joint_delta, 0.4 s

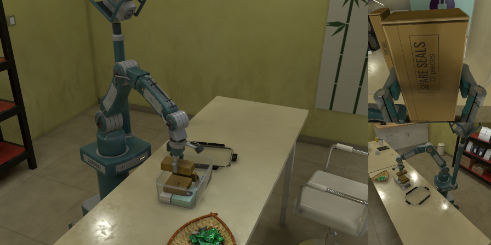R joints 6 29 84 0 66 -30, 572 -58 996, 0 0 -100, 40 -92 0, 56. Base. Camera 1514 -963 1807, -64 64 -43, 71 70 -2

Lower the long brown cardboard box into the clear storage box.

R502503495497502499490 B500500500
